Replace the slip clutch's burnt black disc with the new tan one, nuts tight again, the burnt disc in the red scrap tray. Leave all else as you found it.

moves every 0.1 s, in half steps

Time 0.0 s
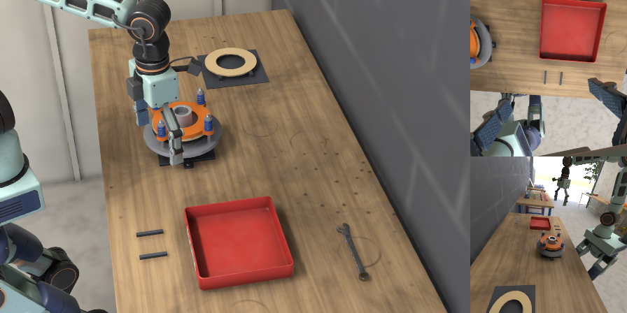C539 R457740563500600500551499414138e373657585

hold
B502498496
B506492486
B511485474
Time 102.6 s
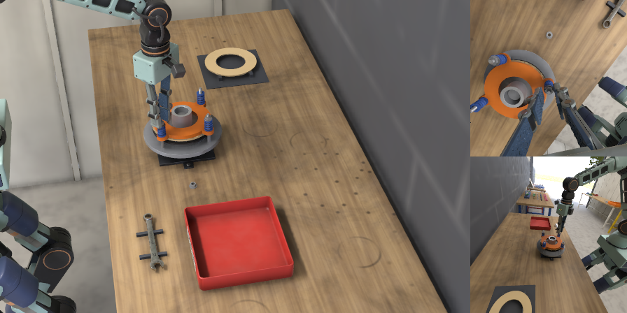C539 R451769626500600500435500424022e376665598

R500498500500616500500
R500500498498618500500
R500502500498618500500e496492525
R500500500498618500500
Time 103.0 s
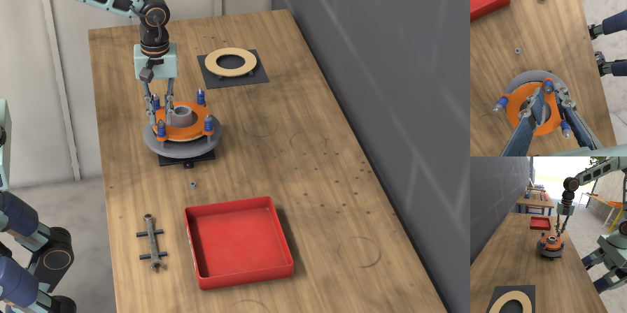C539 R451769626500600500400500503022e375663604

R500500498500618500500
R500500500500616500500
R498500500500616500500e499498514
R500500500498610502500
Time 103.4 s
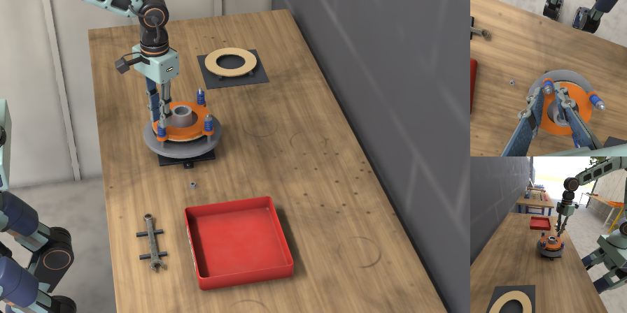C539 R451769626500600500439500579022e374662609

R500500498498568500500
R500500502500522500487
hold
R500500500500500500500
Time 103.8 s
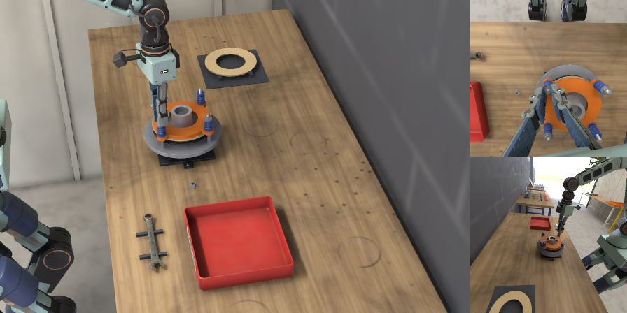C539 R451769626500600500456500590013e374662610

R500500500
R500500500500492500500
R500500500500450500495
R500500500500406500504
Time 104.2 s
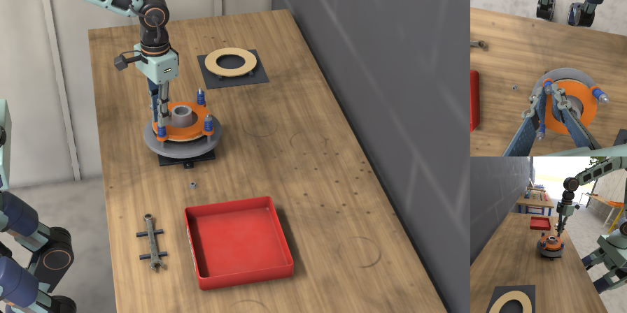C539 R451769626500600500434500575012e374662609

R500500500502386500500e502504477
R500500500502384500500
R500500500502382500500
R500500500502382500500e504506475
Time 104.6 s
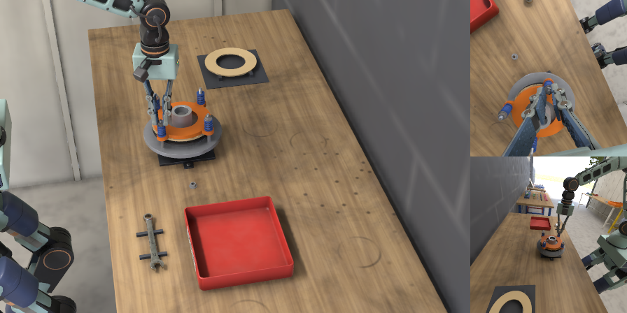C539 R451769626500600500400500496012e375663605

R500500500502382498500
R500500500502382498500e505508469
R500500502500384500500
R500500502500384500500
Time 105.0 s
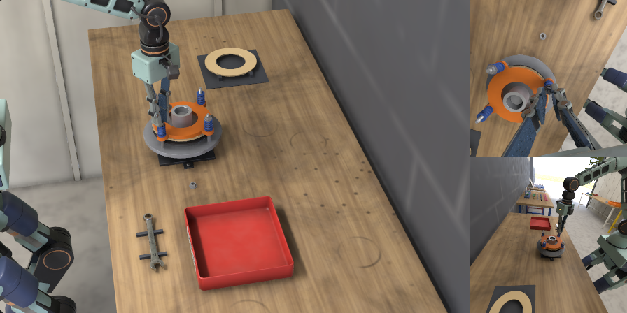C539 R451769626500600500441500420012e376665599

R500498502502382500500e507516462
R500498502502384500500
R500498502502384500500e512520453
R500498502502382498500
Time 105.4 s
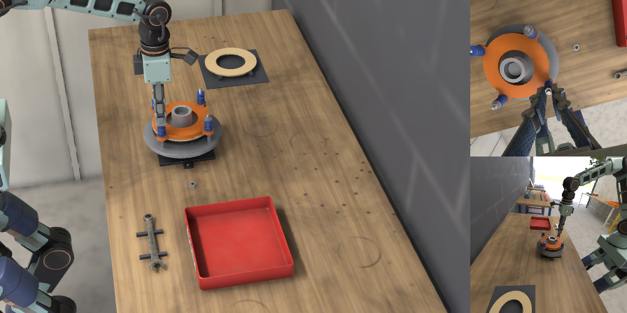C539 R451769626500600500525500403012e378668590

R500498502502384500500e514528451
R500498502500382500500
R500498502502382500500e517538448
R500498502502384500500
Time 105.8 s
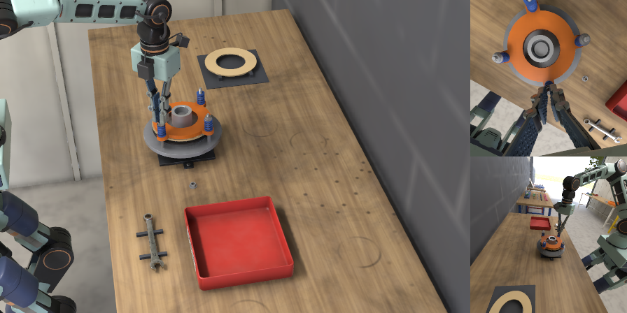C539 R451768626500600500591500459008e381675580

R500502500502384500500e522544449
R500502500500406498500
R500502500500454500500
hold
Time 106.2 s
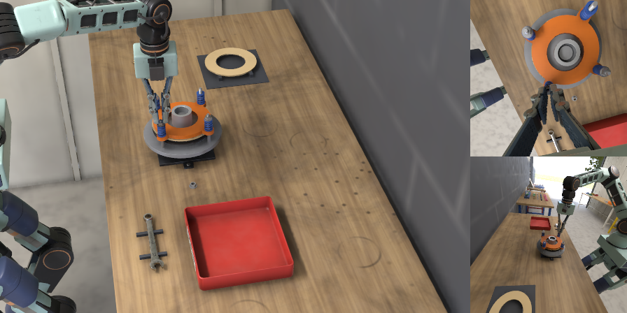C539 R451768626500600500599500512008e384682572

R502502500500500500500
hold
R500500500500500500514
hold
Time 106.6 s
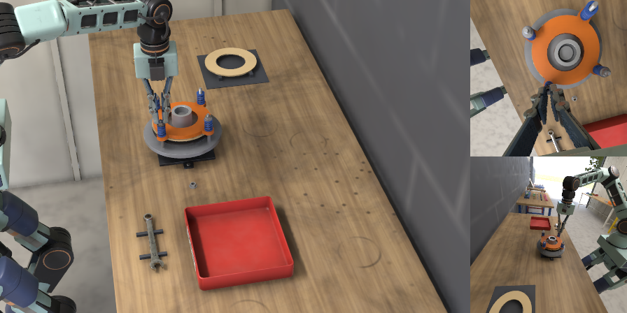C539 R451768626499600500599500512011e384682572

hold
hold
hold
hold
R500502500500540500500
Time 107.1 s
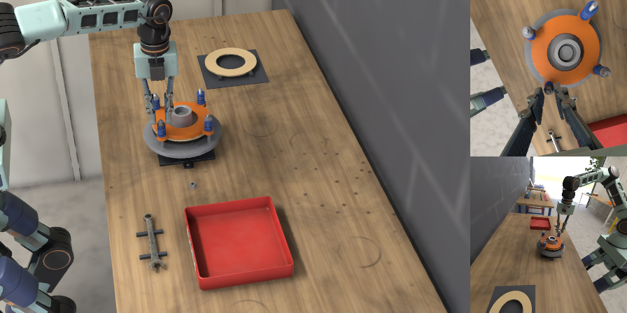C539 R451769626500600500600500508022e384682572

R502504498500580500500
R500502500498594502500e486468535
R500502500498594502500
R500502500500596500500
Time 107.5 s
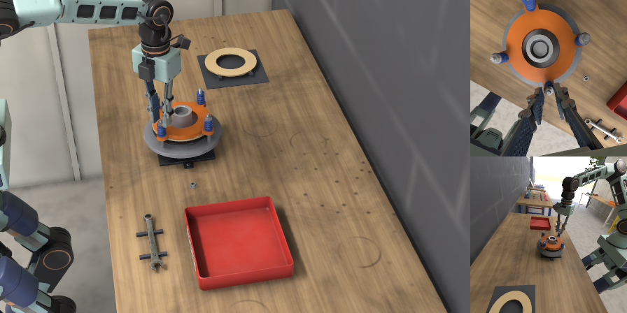C539 R452769626499600500581500441022e382675580

R498500500500594500500e484472535
R500500498500596500500
R502502498498594500500
R500502500498594502500e492482536
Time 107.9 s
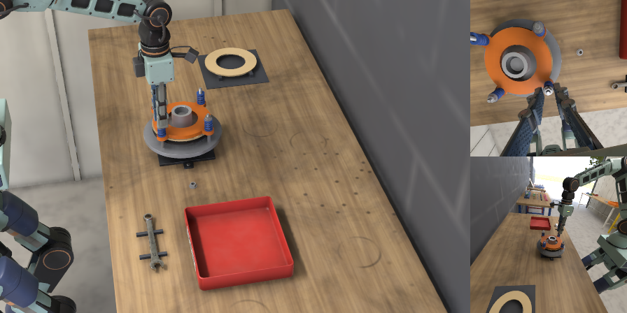C539 R451769626500600500521500402022e378669589

R498502502500588502500
R500502500500556500500
R500500500500520500487
R500500500500502500500
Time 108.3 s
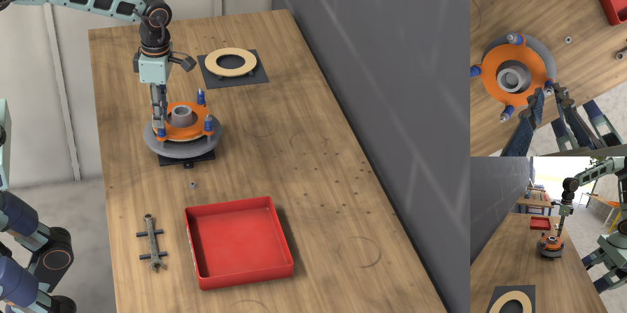C539 R451770626499600500487500401019e378667593

hold
hold
hold
hold
R500498500500456500495e504510479
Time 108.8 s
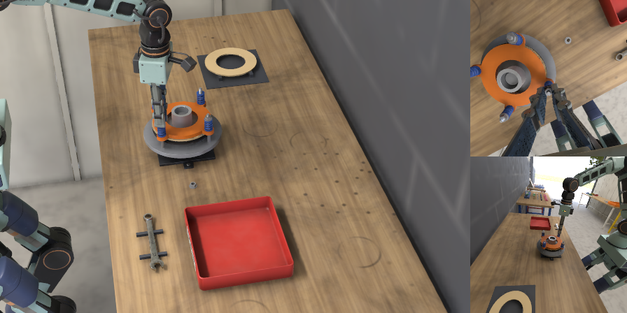C539 R451770626499600500492500400013e378667593

R500498500500412500504
R500498500502396500500
R500498500502394500500e512526453
R500498500502396500500
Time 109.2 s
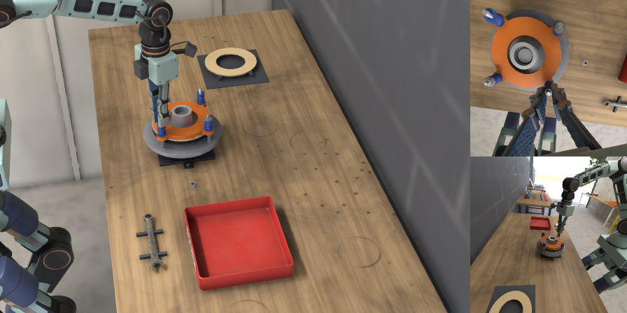C539 R451770626499600499565500424012e380672585

R500498500502396500500
R500498500502394500500e514534453
R500498500502394500500
R500498500502396500500e517540456
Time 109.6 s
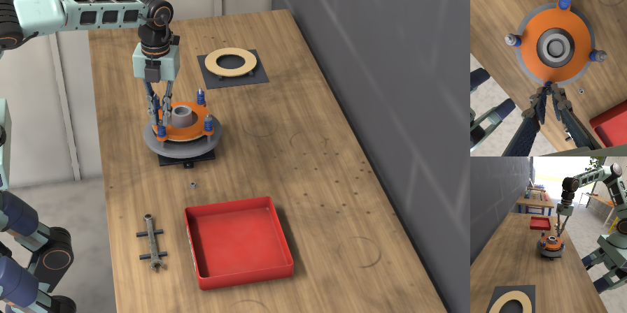C539 R451770626499600499600501494013e384679576

R500498502502396498500
R500498502502396498500
R500498502502396500500e520546464
R500498502502396500500
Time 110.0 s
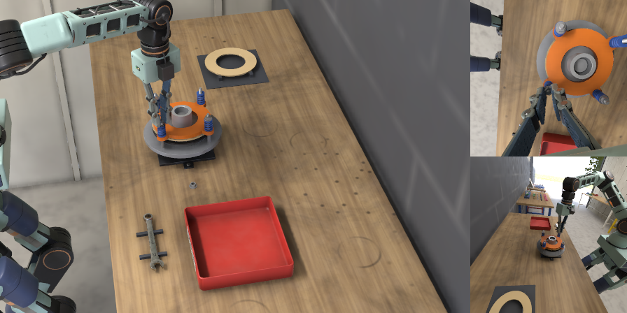C539 R451770626499600499574501567013e387688568

R500498502502402500510
R500498502502438500509
hold
R500502498500498500500
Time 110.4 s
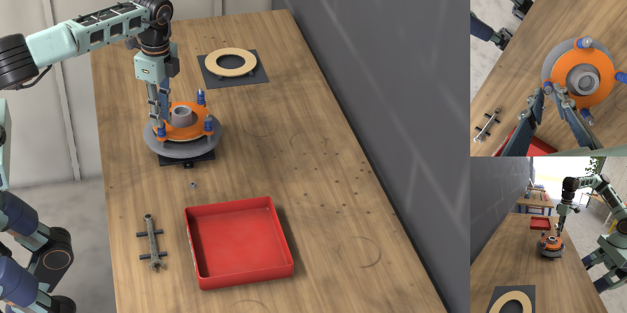C539 R451769626499600500545500589022e390693564

R500500500500508500500
R500500500500550500500e491484508
R500500500500594500500
R498500500500614502500
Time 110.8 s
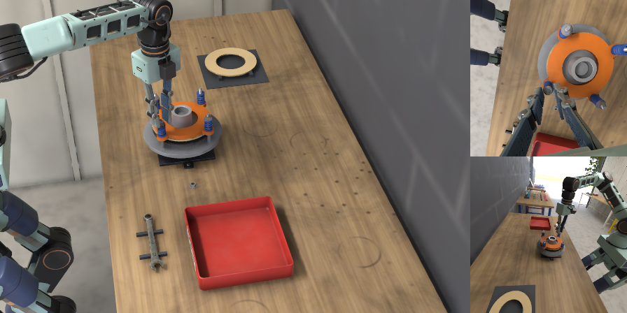C539 R451769626500600500581500558022e388689567

R500500500498616502500e480454536
R500500500498616502500
R500500500500618500500e479456540
R500500500500618500500
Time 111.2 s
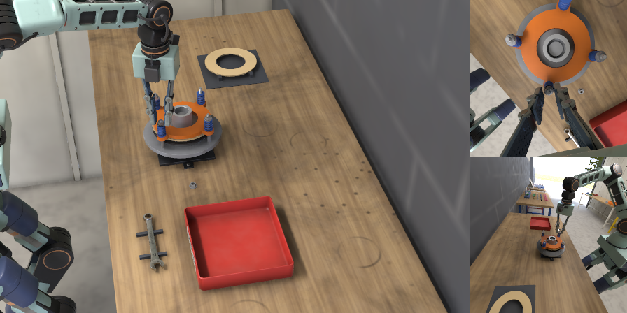C539 R451769626500600500596500473022e383679575

R500500500498616500500
R500500500498616502500e484464548
R500500500500618500500
R500500498500616500500e485474543
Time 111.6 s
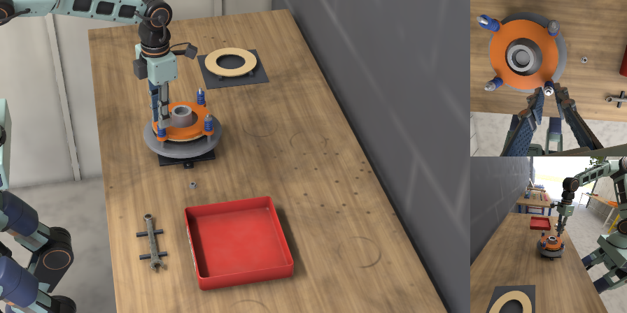C539 R451770626500600500540500408022e379671586

R498500500498618502500
R500500500498616502500
R502500500498616500500e491482538
R500500500498616500500
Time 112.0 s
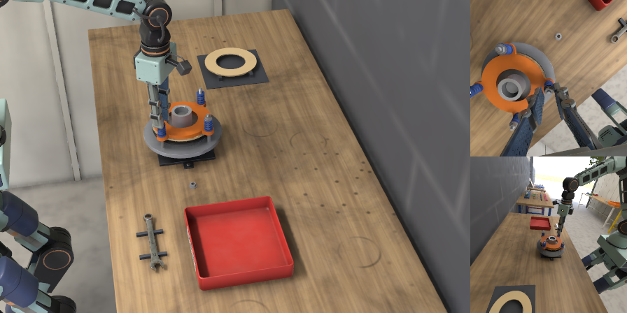C539 R451769626499600500453500412022e377666596

R500500498498616500500
R500500500498616500500e493490530
R500500500500618500500
R500500498500618500500
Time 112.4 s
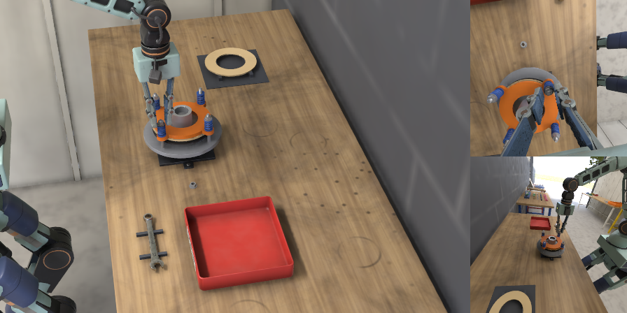C539 R451769626499600501402499480022e376664603

R500500500498618500500e496494523
R500500502498618500500
R500500500498616500500
R498500500498616500500
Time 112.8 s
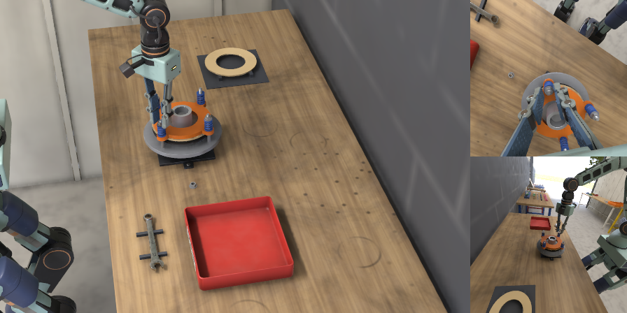C539 R451769626500600500423500564022e375662608

R500502500498610500500e500498512
R500500498500568500500
R500500498500524500487
hold
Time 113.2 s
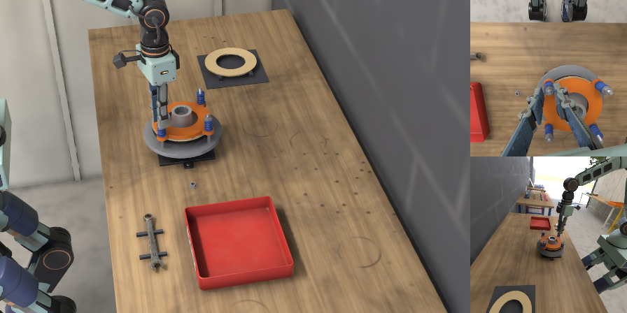C539 R451769626500600500456500590018e374662610

hold
hold
R500500500500492500500
R500500500500450500495
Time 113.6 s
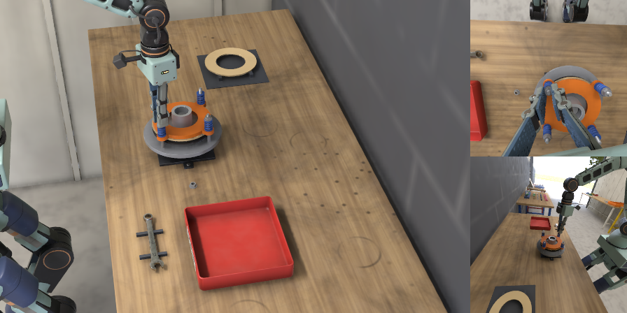C539 R451769626500600500449500586012e374662610

R500500500500406500504
R500500500502386500500
R500500500502384500500e504504475
R500498500502384500500
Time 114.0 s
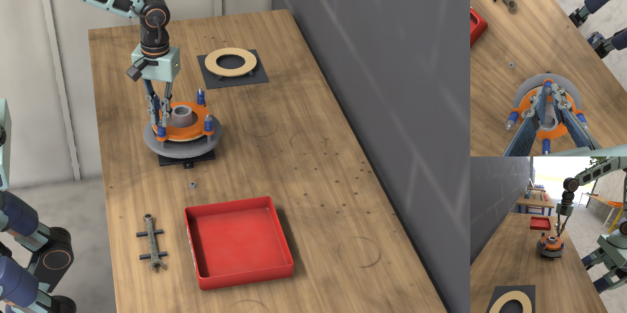C539 R451769626500600500402500519012e375663606

R500498500502382500500
R500498500502382500500
R500498500502382500500e507510468
R500498500502384500500
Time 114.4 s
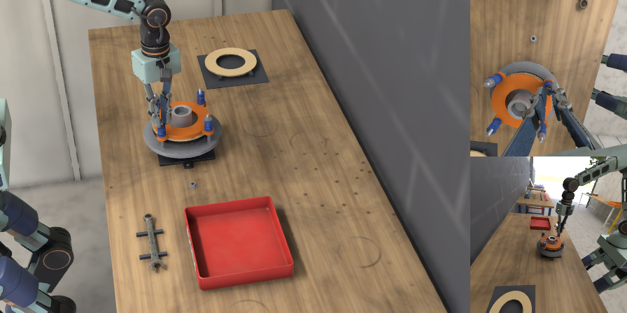C539 R451770626500600500424500435012e376664601

R500498500502382500500
R500498500502384500500e507514462
R498498500502384500500
R498498500502382500500e510522456
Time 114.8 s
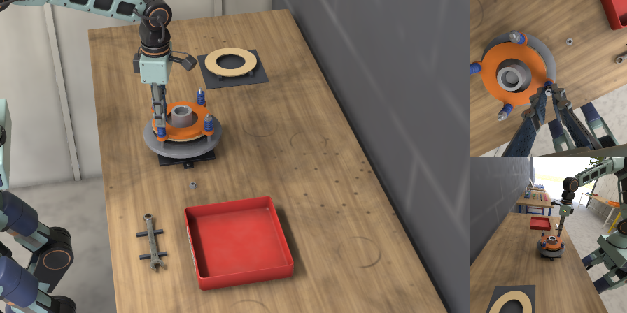C539 R451770626500600500503500400012e378667593

R498498500502382500500
R498498500502384500500e514528451
R500496500502384500500
R500496500502384500500e518534450
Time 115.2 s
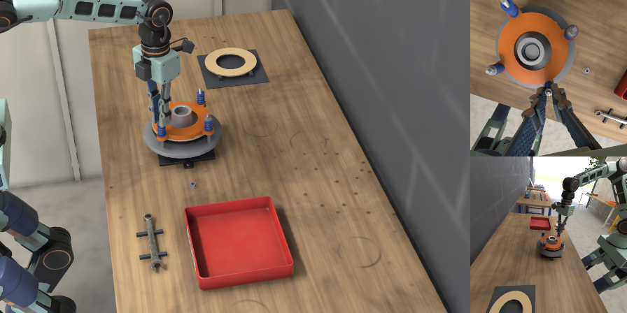C539 R451770626499600500580501439013e380673583

R500498500502382498500
R500498500502382498500e518542452
R500498500502382500500
R500498500502384500500e523548457
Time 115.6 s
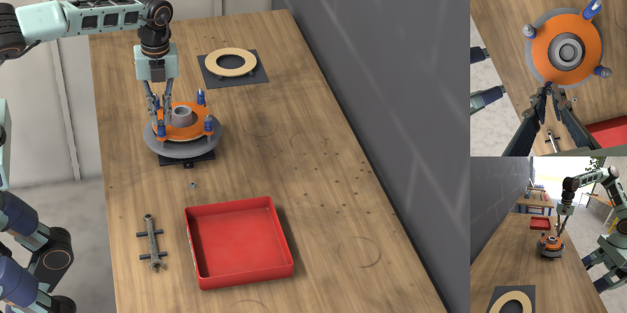C539 R451769626499600500597501524013e385682572

R500498502502384498500
R500498502502382498500e522550464
R500498502502392500510
R500498502502432500509
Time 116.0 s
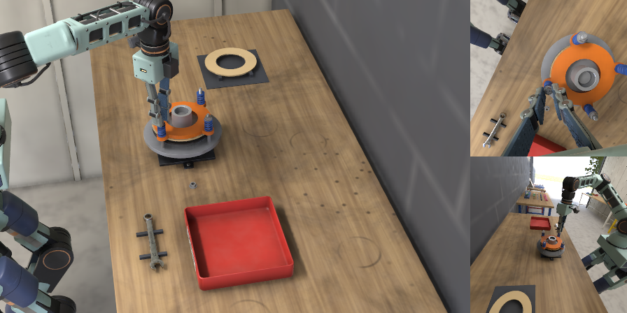C539 R451769626499600500549500587020e389692565

R500500500500476500500
hold
hold
hold
R500500500500550500500
